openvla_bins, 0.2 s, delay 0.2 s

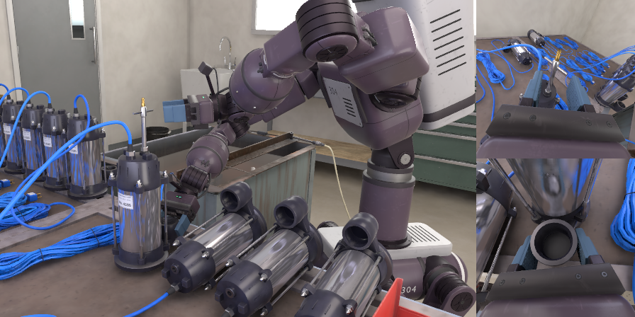R -192 190 1175, -36 73 -58, -91 -15 38, 63. L -167 -113 1027, -98 10 -16, -18 -33 93, 44. Camera 573, 3 -96 -28

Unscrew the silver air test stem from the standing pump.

128 128 128 128 128 128 167 116 118 123 179 121 90 118
